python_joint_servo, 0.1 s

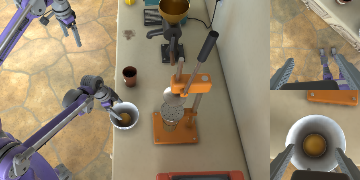R joints -17 5 111 -21 75 65, 460 -112 123, 27 -26 -93, -70 -71 0, 77. L joints 0 18 57 0 84 0, 483 177 370, 0 0 -100, 0 -100 0, 80. Torso joints 318. Camera 143 -579 1148, 36 40 -84, 70 -72 -4
right.servo_j([-0.300, 0.091, 1.932, -0.375, 1.305, 1.142])
right.gripper.move(0.077)
left.servo_j([0.000, 0.309, 0.988, 0.000, 1.474, 0.000])
left.gripper.move(0.080)
torso.move(0.318)

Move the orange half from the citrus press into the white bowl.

right.servo_j([-0.322, 0.037, 1.819, -0.381, 1.313, 1.164])
right.gripper.move(0.080)
